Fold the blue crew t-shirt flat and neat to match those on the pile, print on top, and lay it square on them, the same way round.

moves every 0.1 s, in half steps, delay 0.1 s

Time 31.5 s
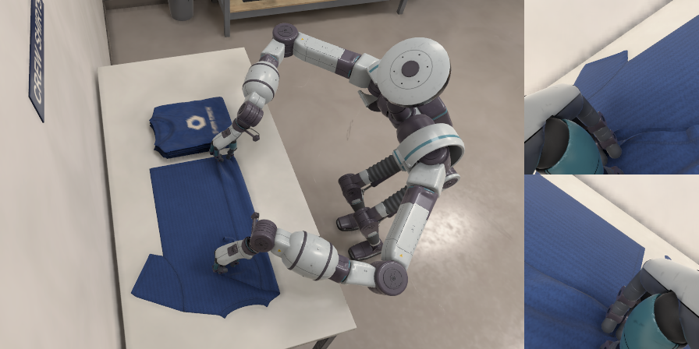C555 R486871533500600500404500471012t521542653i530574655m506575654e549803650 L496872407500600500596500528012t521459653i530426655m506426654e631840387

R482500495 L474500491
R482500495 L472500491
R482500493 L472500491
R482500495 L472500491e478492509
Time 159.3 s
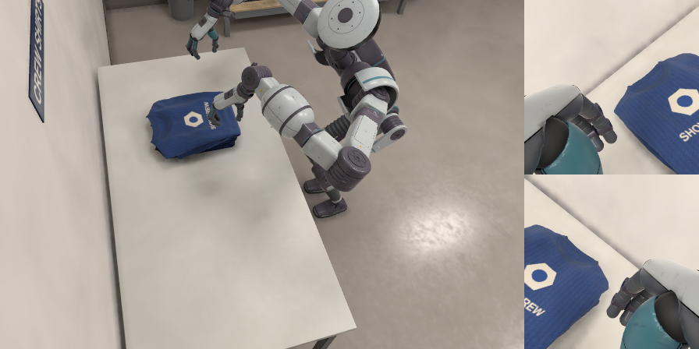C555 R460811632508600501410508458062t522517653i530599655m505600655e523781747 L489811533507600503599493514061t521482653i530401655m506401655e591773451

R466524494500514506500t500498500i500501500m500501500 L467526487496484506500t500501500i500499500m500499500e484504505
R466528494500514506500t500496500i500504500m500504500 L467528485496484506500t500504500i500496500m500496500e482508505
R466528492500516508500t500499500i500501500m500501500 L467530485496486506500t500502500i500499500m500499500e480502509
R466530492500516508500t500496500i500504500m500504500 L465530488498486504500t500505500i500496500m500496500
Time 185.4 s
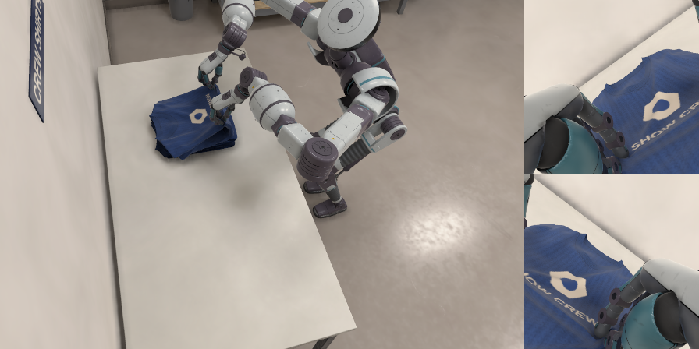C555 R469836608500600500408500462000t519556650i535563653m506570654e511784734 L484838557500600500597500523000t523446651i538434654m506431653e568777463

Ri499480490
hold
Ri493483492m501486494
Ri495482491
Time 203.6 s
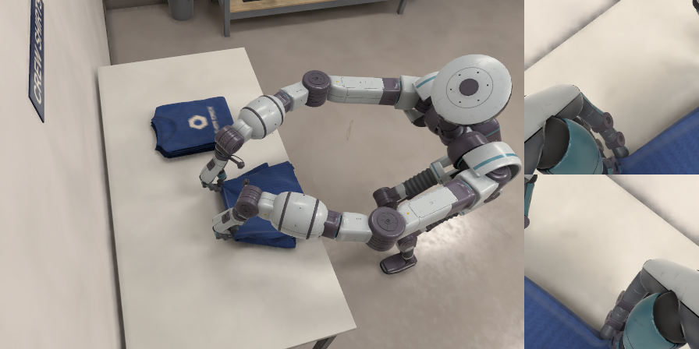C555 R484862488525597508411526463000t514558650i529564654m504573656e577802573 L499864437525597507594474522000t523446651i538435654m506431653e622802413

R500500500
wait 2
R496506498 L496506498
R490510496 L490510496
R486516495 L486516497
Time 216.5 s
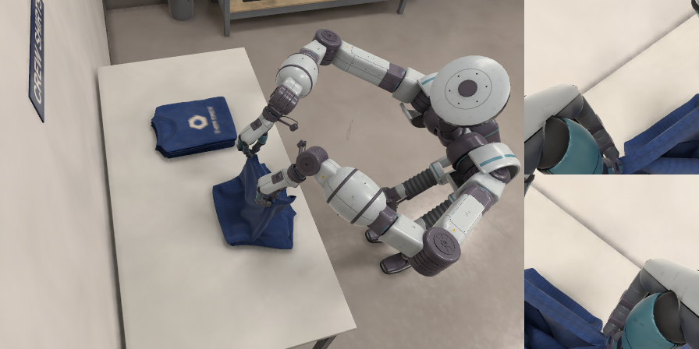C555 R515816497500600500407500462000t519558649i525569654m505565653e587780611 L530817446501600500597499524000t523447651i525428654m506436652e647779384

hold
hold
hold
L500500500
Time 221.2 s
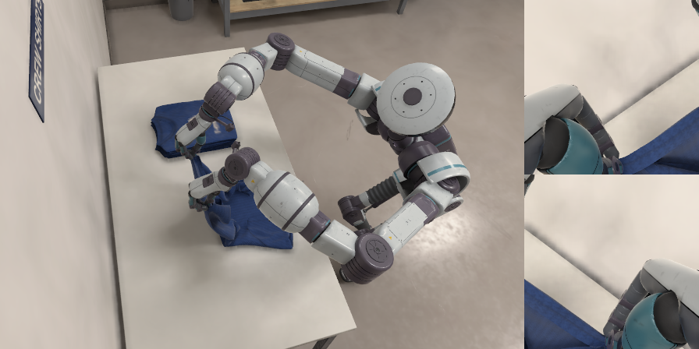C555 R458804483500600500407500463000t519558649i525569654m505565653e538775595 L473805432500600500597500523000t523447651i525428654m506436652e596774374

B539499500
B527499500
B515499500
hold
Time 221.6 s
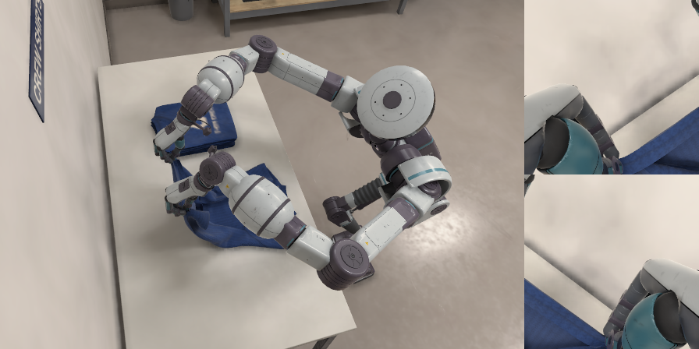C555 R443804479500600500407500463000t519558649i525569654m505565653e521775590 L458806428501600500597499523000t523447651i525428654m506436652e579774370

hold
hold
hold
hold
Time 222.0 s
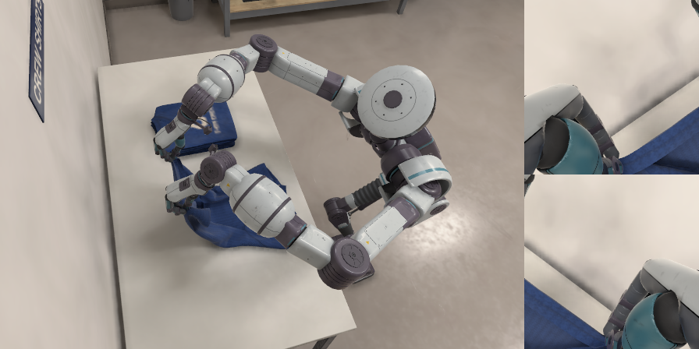C555 R444803480500600500407500463000t519558649i525569654m505565653e520775590 L459804428500600500597500523000t523447651i525428654m506436652e578774370

hold
hold
hold
hold
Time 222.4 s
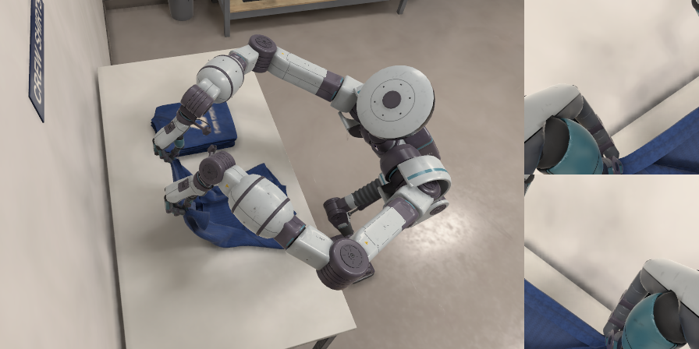C555 R444804479500600500407500463000t519558649i525569654m505565653e519775590 L459805428500600500597500523000t523447651i525428654m506436652e578774370

hold
hold
hold
R488506495 L488506495
R475512487500498500500 L473512487
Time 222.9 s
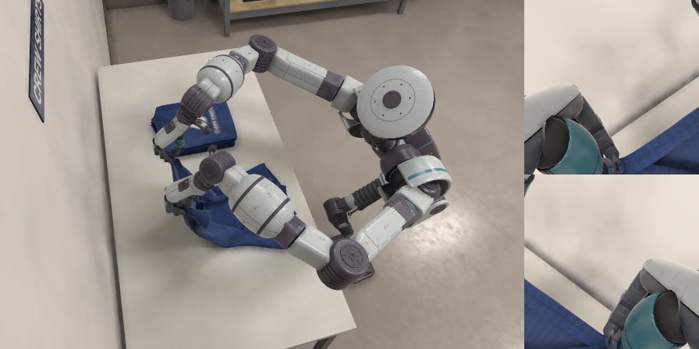C555 R444804479500600500407500463000t519558649i525569654m505565653e519775590 L459805428500600500597500523000t523447651i525428654m506436652e578774370

R461522480 L461522482
R453528476 L455528478
R449534476 L449534476
R447538474 L445536474e479516519
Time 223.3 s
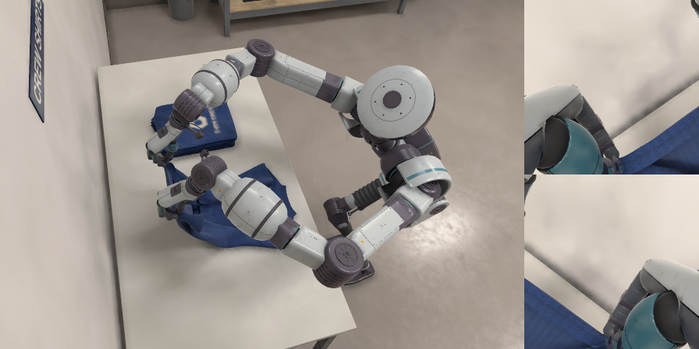C555 R437807476500600500408500462000t519558649i525569654m505565653e517777584 L452809425501600500597499523000t523447651i525428654m506436652e574777372

R445542474 L445544474
R443550476 L443548476
R443558478 L443558478
R445562480 L443562480500500502500
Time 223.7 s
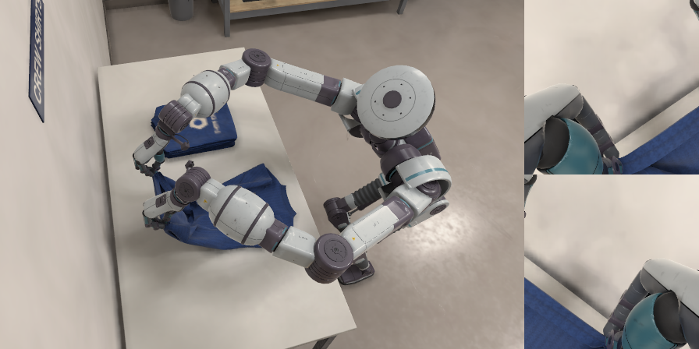C555 R425816471501600500408501462000t519558649i525569654m505565653e514782574 L440817420501600500597499523000t523447651i525428654m506436652e569781377

R447570484 L445568482e473530527
R449574484 L449574484
R453578486 L453578486
R457582488 L457582488
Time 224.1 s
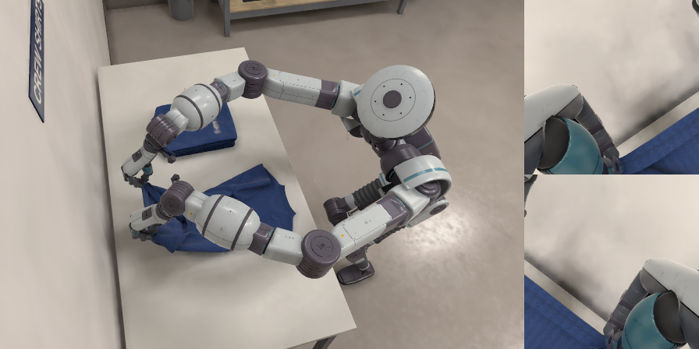C555 R414830467501600500408501462000t519558649i525569654m505565653e512789565 L429831416501600500597499523000t523447651i525428654m506436652e562788384

R462580490 L462578490
R466576490 L466576490
R472570491 L472572491e483534523
R476568493 L476566493e483528523
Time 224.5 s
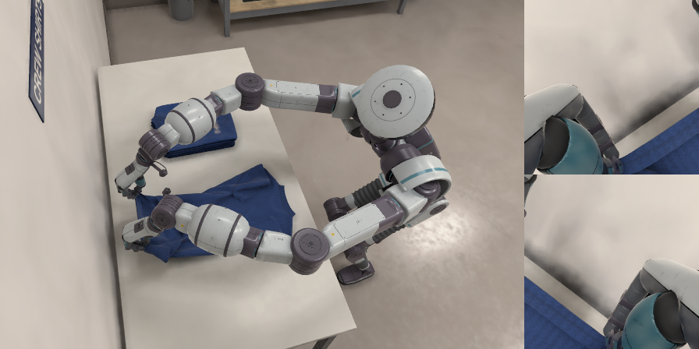C555 R405847465501600501408501462000t519558649i525569654m505565653e510797557 L421848414501600500597499523000t523447651i525428654m506436652e557798390

R480564495 L480560495e485528521
R482552493 L482554495
R488546497 L488548495
R492536496 L490536498
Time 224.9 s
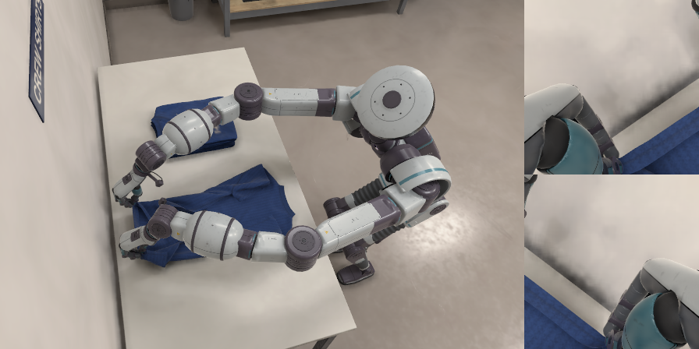C555 R401860464500600500408501462000t519558649i525569654m505565653e510804551 L416861412501600500597499523000t523447651i525428654m506436652e554804395

R494520498 L494520498
hold
hold
hold
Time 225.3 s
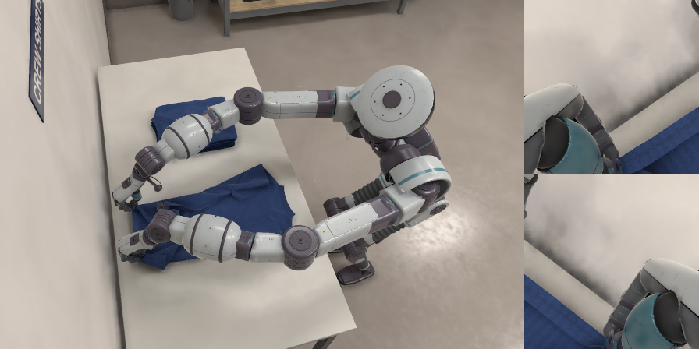C555 R399865463500600500408500462000t519558649i525569654m505565653e510807549 L415866412500600500597500523000t523447651i525428654m506436652e553807397

hold
hold
R500510500 L500510500
R498518500 L498518500
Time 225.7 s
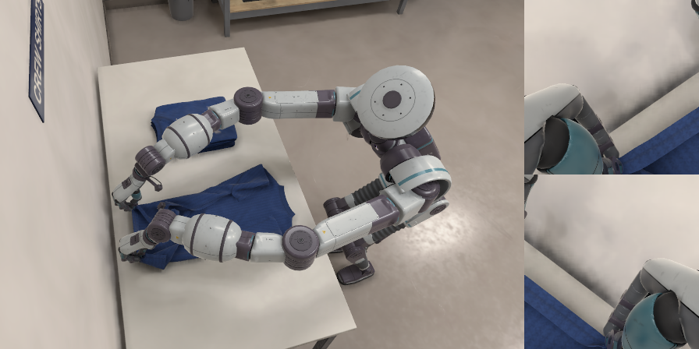C555 R399865463500600500408500462000t519558649i525569654m505565653e510807549 L415866412500600500597500523000t523447651i525428654m506436652e553807397

R498524500 L498524500
R496522498 L496522500i504525490
R498514498t505516493i504482493m501495497 L498514498t501480492i504520493m501502499
Rt504499500i504493497m501502499 Lt499496498i504509497m500496501
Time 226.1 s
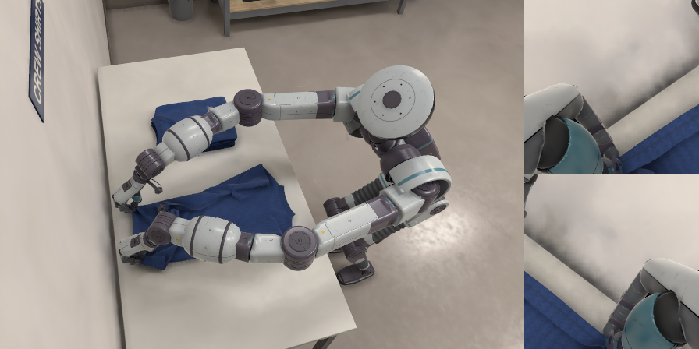C555 R399869463500600500408500462000t519558649i526569654m505565653e510809548 L414871412500600500597500523000t524447651i525428655m506436652e553809397

R502500500t502488503i502502500m501507501 Lt497508502i503500500m500492503
Rt501486504i500504501 Lt496510502i502499500m499492503
Ri500504501m500505502 Lt497509502m500494502
Ri500503500m500503500 L500502500t499504500m500498500
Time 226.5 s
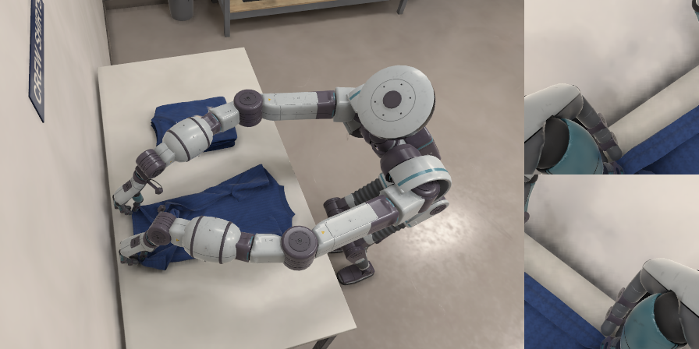C555 R399870463500600500408500462005t521546653i530571655m506571654e510809548 L414871412500600500597500523006t521455653i530428655m506428655e553809398

Rt500496500i500504500m500504500 Lt500503500i500497500m500497500
hold
hold
Rt500498500i500501500
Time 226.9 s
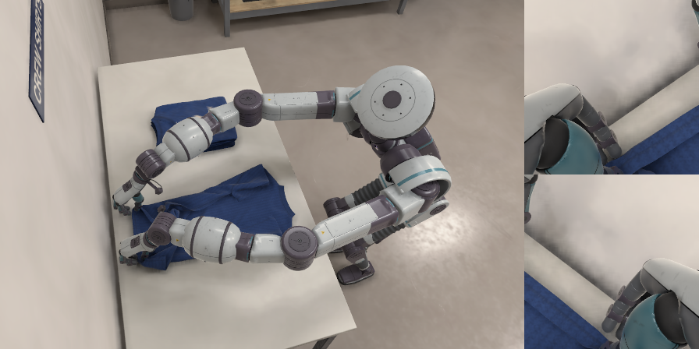C555 R399870463500600500408500462013t521541653i530575655m506575654e510809548 L414871412500600500597500523013t521459653i530425655m506425655e553810397

Rt501496500i500503500m500503500 Lt500504500i500497500m500497500
hold
Rt500498500
Li500499500
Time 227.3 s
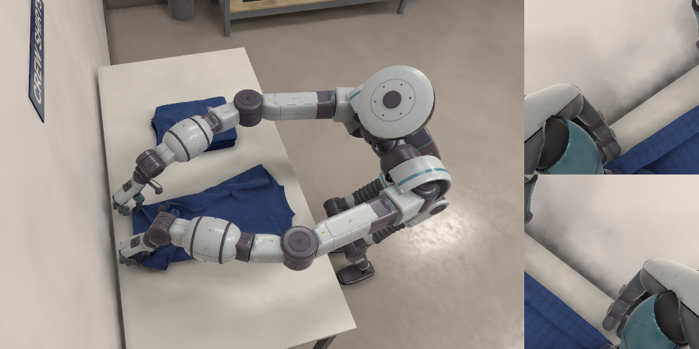C555 R399870463500600500408500462020t521538653i530578655m506578654e510809548 L414871412500600500597500523020t521462653i530423655m506422655e553810397

hold
Rt500498500i500502500m500502500 Li500499500m500499500
Lt500502500i500498500m500498500
Li500498500
hold
R500496500 L500496500
R496478500 L496478500
R494456498i500499500 L494456498t501499500i500501500m500501500
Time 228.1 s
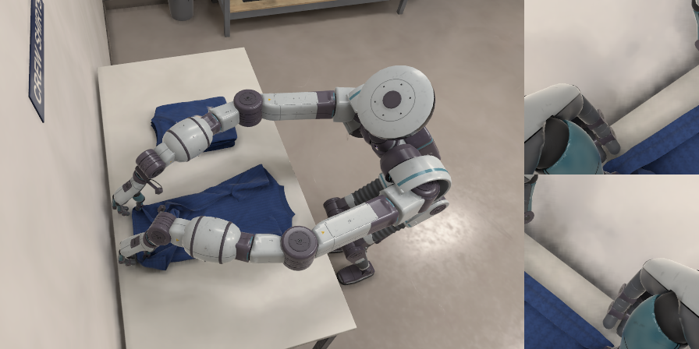C555 R399869463500600500408500462024t521536653i530580655m506580654e510809548 L414870412500600500597500523024t521464653i530420655m506420655e553809397

R498438498t500501500m500499500 L498440500e498466502
R506430500 L506432502e504460492
R520426507t500503500i500498500 L522424507e515456471
R537424512t500501500i500499500m500499500 L536422510t500499500m500501500
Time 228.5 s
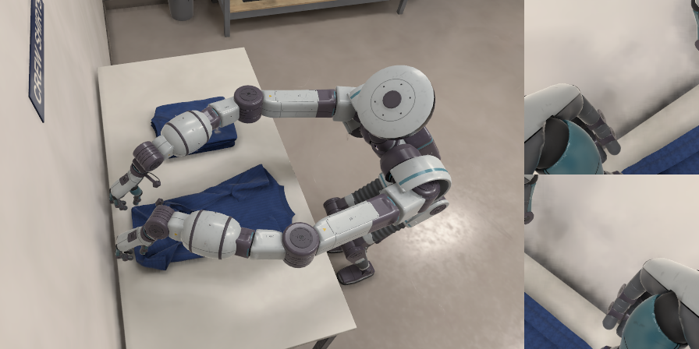C555 R399856463500600500408500462022t521537653i530579655m506579654e510804548 L414858412500600500597500523022t522463653i530421655m506421655e553803397

R551430518 L551430514
R559440519500500498500e505458570 L561440519502500498500i500501500
R569458523500500496500 L571458521502500496500
R575468525502500494500t500501500m500499500 L577466523502500494500m500501500
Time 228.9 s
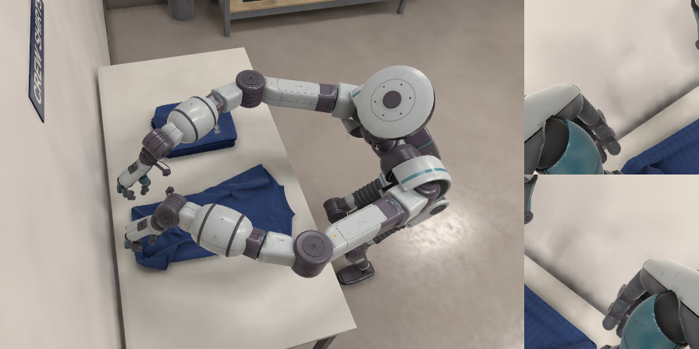C555 R410843466499600500408499462020t521538653i530578655m506579654e510796561 L425844415500600500597500523021t522463653i530422655m506422655e559796386

R585476528502500492500t500503499i500497499 L585478528502500492500t500499500e544474448
R593478532502500492500t500501500i500499500 L593478530504500492500i500501500
R600482536502500492500t500501500i500498500 L601482532
R604486535502500492500t500505499i500497499m500499499 L604486533502500492500t500499500i500501500m500501500e548486452
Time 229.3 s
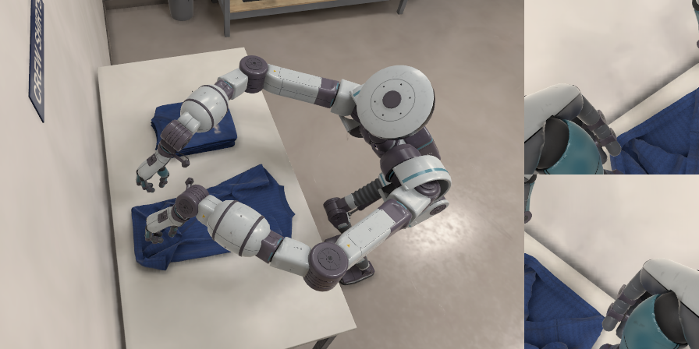C555 R429838472503600501407503462018t521539653i530577655m506578654e513791577 L444839421503600501597497524019t522462653i530422655m506422655e569791374

R601492532502498492500t500499500i500499500m500501500 L601494532502500492500e544486458
R597500532502498492500t500503499i500498499m500499500 L597498532504500492500i500501500e544490460
R595508532504500492500t500498501i500502501m500500501 L595508532e540496464
R593512532504500492500t500500501i500500501m500501500 L593510530502502492500t499499500m500501500e541498466
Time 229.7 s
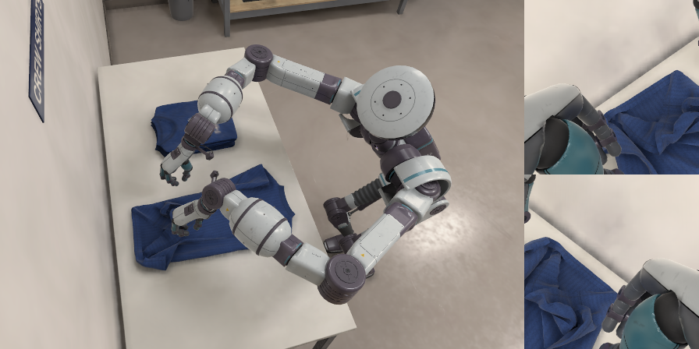C555 R450836479506600502408506462014t521541652i530574654m506577654e517789592 L465837427506600502597494524017t522461653i530423655m506423655e579788364

R591514530t501506499i500496499m500499499 L591514528e537502470
R589518530502500494500t500501500i500499500m500499500 L589518528502500494500i500501500e535504472
R587524528502500494500t500498500i500502500m500498500 L585524530502500494500t500499500e529508477
R583528526502500494500t499497501i500502501m500500501 L583528528502500494500m500501500e527510479
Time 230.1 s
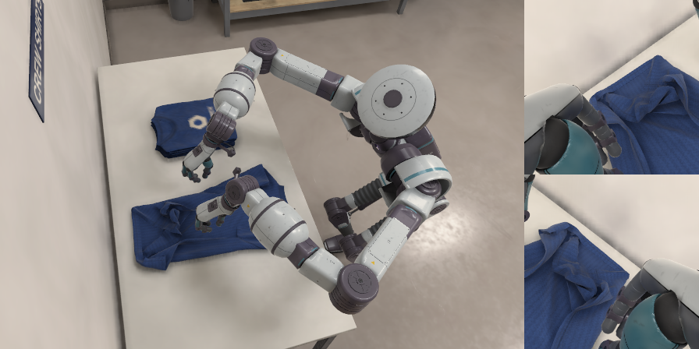C555 R469839485508600503408509462012t522543653i530573654m506577654e522789603 L484840433508600502597491523016t521460653i530424655m506424655e587788357

R577530527502500494500i500501500m500499500 L577530525502500494500e525510481
R573530525502500494500i500499500 L573530523502500494500i500501500e523508483
R569530523m500498500 L569530521t500499500e519508487
R563530519502500496500t500501500m500499500 L563530521502500496500e517512487
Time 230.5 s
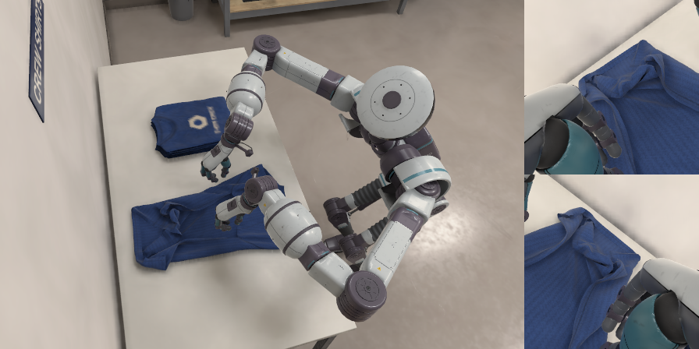C555 R485845490511599503408511462014t521541653i530575655m506576654e526791611 L500846438511599503597489523014t521459653i530425655m506425655e593791353

R555530518m500499500 L555530518502500496500e516510489
R545528516502500496500 L545528514
R526514509 L526514509
hold
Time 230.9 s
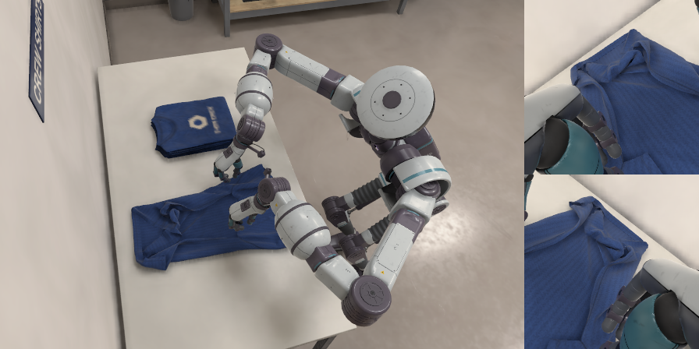C555 R496851493512599504408513462013t521542653i530574655m506574654e529793616 L511852442512599504596487523013t521459653i530426655m506425655e596792350

R500500500500500498500 L500500500500500498500
hold
B499500500
B491499500
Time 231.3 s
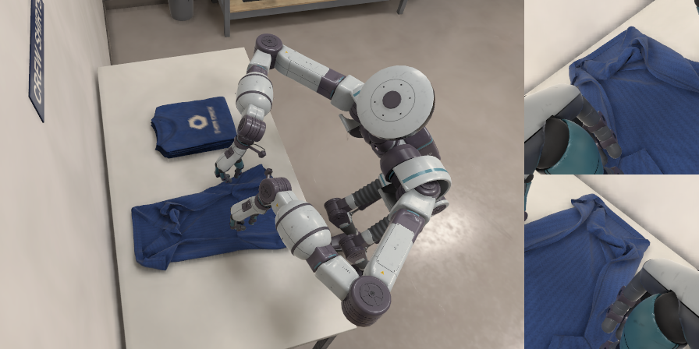C555 R496851493513599504408514462012t521542653i530574655m506574654e529794617 L512852442513599504596486523013t521459653i530426655m506425655e596793350

B476496500
B460494501
B450492501
B448492501
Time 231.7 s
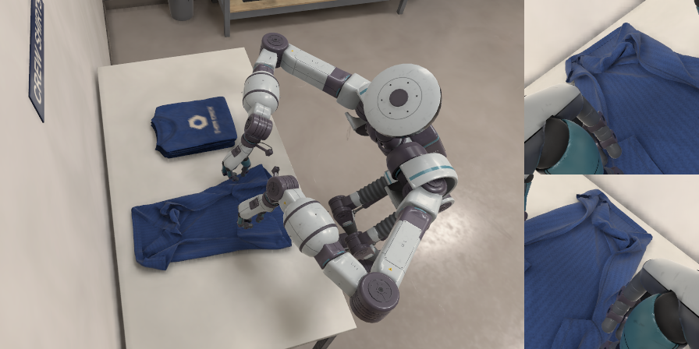C555 R506852497514599504409515462012t521542653i530574655m506574654e536794620 L521853446514599504596486523013t521458653i530426655m506425655e604793354

B454493501
B468496501
B486498500
hold
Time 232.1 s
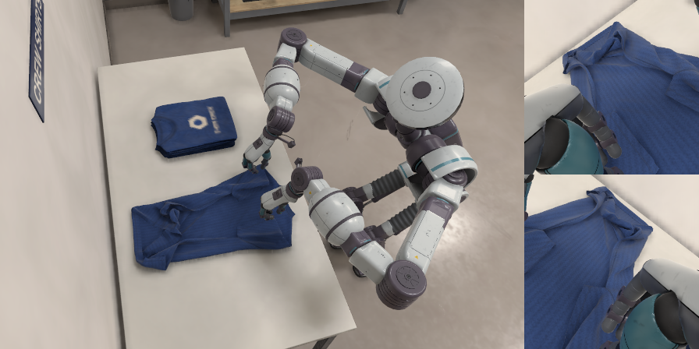C555 R524850505513599504409513462012t521542653i530574655m506574654e554794628 L539851454512599504596487524013t521458653i530426655m506425655e622793362

hold
R496504498
hold
hold
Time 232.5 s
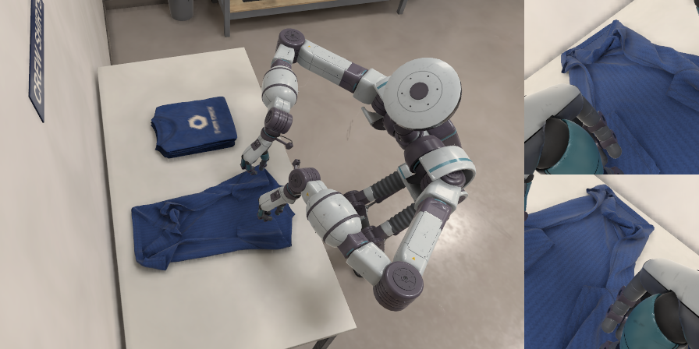C555 R522851504514599504409514462012t521542653i530574655m506574654e554794628 L537853453513599504596486524013t521458653i530426655m506425655e622793362

hold
L498502500
hold
hold
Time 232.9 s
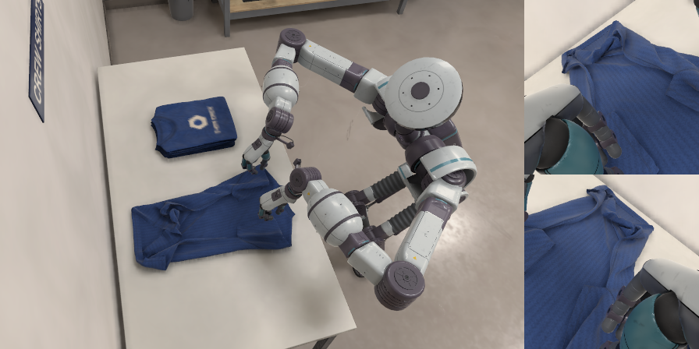C555 R522851505513599504409514462012t521542653i530574655m506574654e554794628 L537852453513599504596486524013t521458653i530426655m506425655e623793362

hold
R504510500 L504510500
R504520500 L506520498
R506530500 L508530496
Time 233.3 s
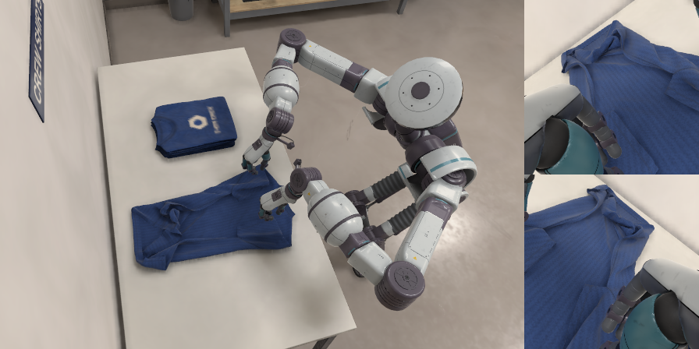C555 R523852505513599504409514462012t521542653i530574655m506574654e554794628 L538854454513599504596486524013t521458653i530426655m506425655e623793362

R508532500 L510534496
R510538502 L512538493
R510540502 L512538493
R512540501 L512540493e510514494
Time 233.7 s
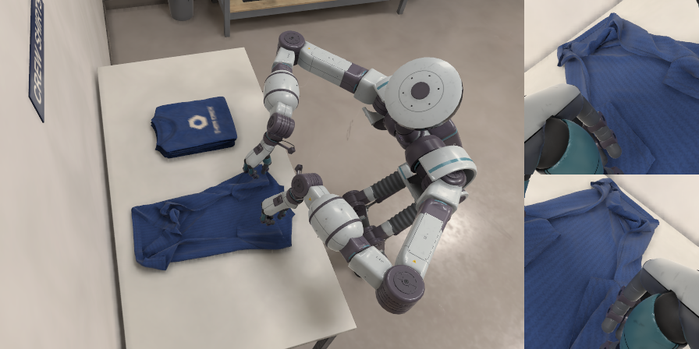C555 R524859505513599504409514462012t521542653i530574655m506574654e554797629 L540861452513599504596486523013t521458653i530426655m506425655e624797361

R512540501 L512542495
R510540502 L510538496
R508536500e500510502 L510536496
R508530500 L510530496
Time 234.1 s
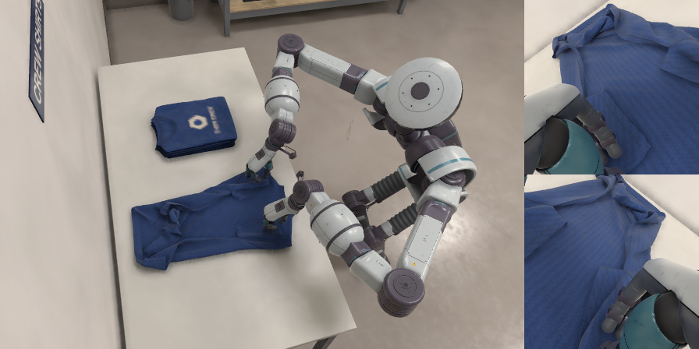C555 R527868505513599504409514462012t521542653i530574655m506574654e554802629 L542869451513599504596486523013t521458653i530426655m506425655e626801360

R506524500 L508524496
L504514498
R502506502
hold
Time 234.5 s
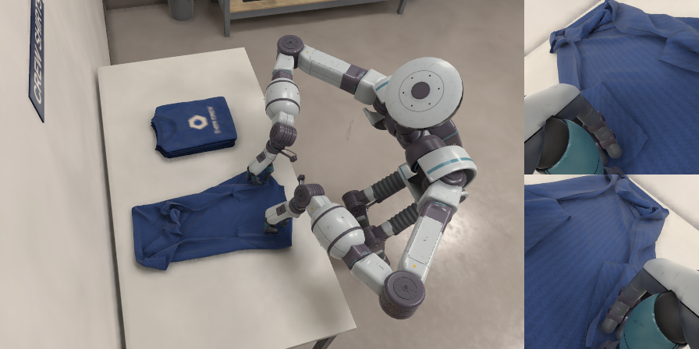C555 R527871505513599504409514462012t521542653i530574654m506574654e554803629 L544873451513599504596487523013t521458653i530426655m506425655e627803359

Lm500501500
hold
R502504500 L502504500
R508504500 L508504502
R516504501i500501500 L514504501
R522504503 L522504503
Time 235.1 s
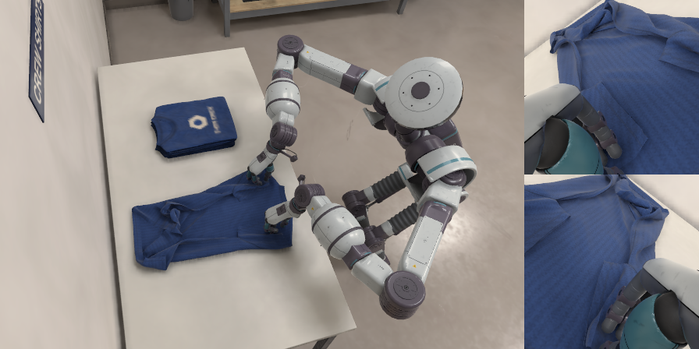C555 R528871505513599504409513462012t521542653i530574654m506574654e554803629 L544873451513599504596487524012t521459653i530426655m506426655e627803359

R526504505 L528504505
R530504505 L530504505
R534504504 L532504503m500499500e514498493
R534504504i501501501 L534504502e516494491
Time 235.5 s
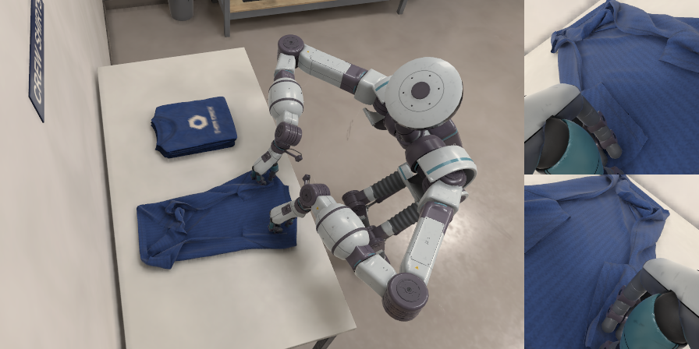C555 R533871505513599504409513462012t521542653i530574654m506574654e555804630 L549873451512599504596487523012t521459653i530426655m506426655e630804357

R536504502 L536504504
R536504504 L538504504
R536506504 L538504504
R536506504e500498502 L536504504
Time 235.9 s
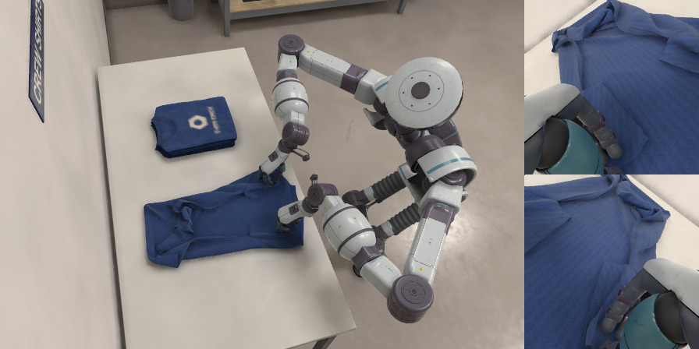C555 R540871506513599503408513462013t521542653i531575655m506574654e555804631 L556873452512599504596487523013t521459653i530426655m506425654e633804356

R536504502i499500500e498496498 L534504504
R532504505e500500498 L532504503
R530506505e500502498 L530504503m500501500
R526504503e498498498 L526504503
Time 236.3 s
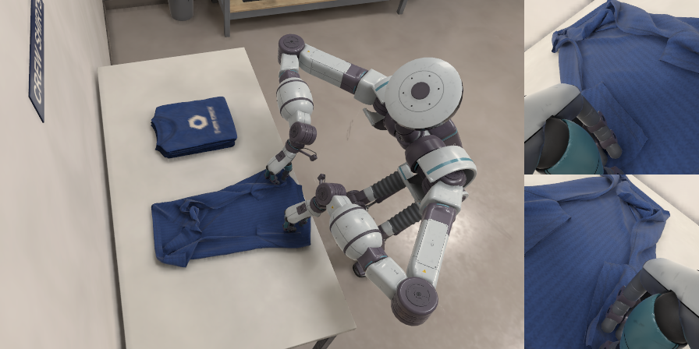C555 R547871507513599503408513462012t521542653i530574655m506574654e555804631 L563873453512599504596487524013t521459653i530426655m506425654e636804354

R522502501i500501500m500501500 L522502503i500499500m500500499
R512486501 L512486501m500499500
R504466500t500499500i500502500 L504466500t500501500i500498500e502476500
R496452498 L496450498e500466502
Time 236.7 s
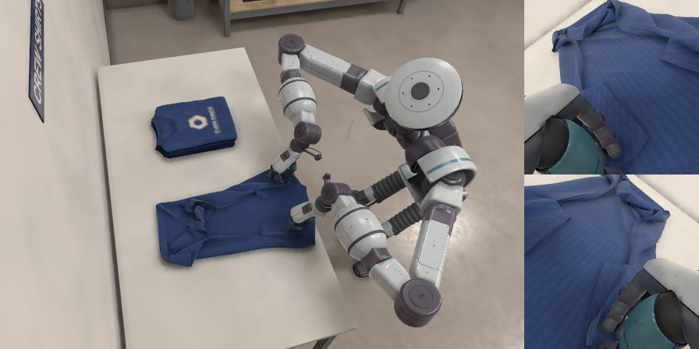C555 R551870507513599504409513462013t521542653i530575655m506575654e555803631 L567872453513599504596487524013t521459653i530425655m506425654e638804353

R492444496t500499500m500501500 L492442498m500499500e498466504
R480440493500500502500t500499500 L480440493500502500500t500501500e500470502
R467438487t500499500i500501500m500501500 L469440487500502502500t500501500i500499500m500498500e500470504
R455440484500500502500t500499500 L455440482t500501500
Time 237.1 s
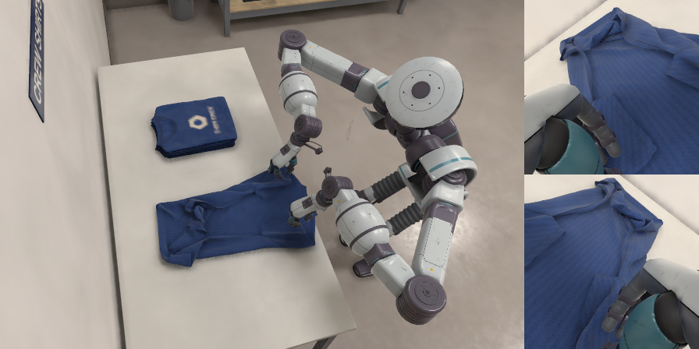C555 R549859507513599504408513462015t521540653i530576655m506576654e555797631 L565860452513599504596487523015t521460653i530424655m506424654e638797354

R443438480t500499500m500501500 L443438478498500502500t500501500i500499500
R435444477498500502500 L435444475498500502500
R429450475498500504500t500499500i500501500m500501500 L431448471498500504500t500501500i500499500m500499500e486478509
R427458473m500501500 L429458469e488480507
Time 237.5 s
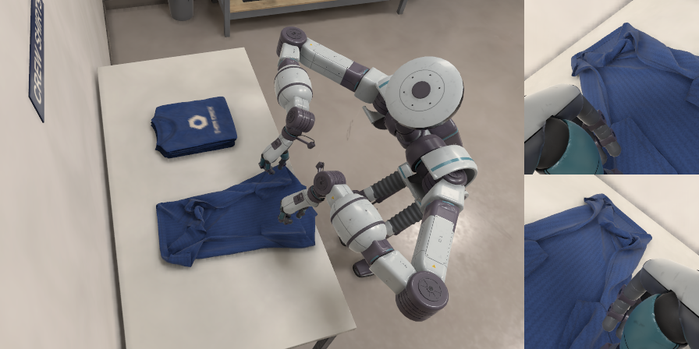C555 R538846503512599503408512462017t521539653i530577655m506577654e554791628 L554848448511599503597488523018t521461653i530423655m506423654e637792355

R429466473 L431466469t500501500i500499500m500499500e484484509
R427468471t501499500i500501500m500501500 L429470469t500501500i500499500m500499500
R427476471 L426474467500498502500
R423476471498500502500t500498500i500501500m500502500e485490467 L424474465t501501500i500499500m500499500
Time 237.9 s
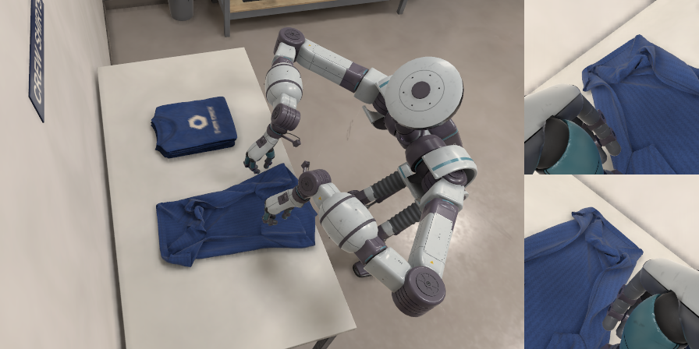C555 R523839497511599503408511462019t521538653i530578655m506578654e551789622 L539840442511599503597489523020t521462653i530422655m506422654e633789357

R425478469t500499500m500501500e484488465 L426478465500500504500t501501500m500499500e479494513
R425482469t500498500i500501500m500501500e484492463 L428482465t500502500i500499500m500499500e477490513
R429482469498500504500t500499500i500501500e484494461 L428482467i500499500m500499500e475494515
R433492471t500499500i500502500m500501500e484498463 L433492469i500499500m500499500e475498515
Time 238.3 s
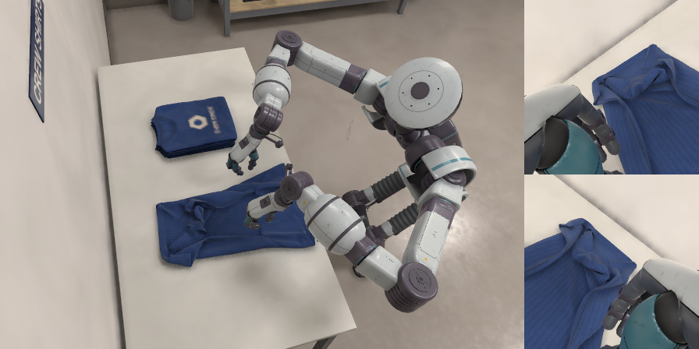C555 R507834491510599503408511462022t521537653i530579655m506579654e547787614 L523835435510599503597490523022t521463653i530421655m506421654e628787360

R435492473i500501500 L435494469t500501500i500499500m500499500
R441496475t500499500i500501500m500502500 L443496473i500499500m500499500
R451498478i500501500 L451498476i500499500m500499500
R469500487t500499500 L471498485
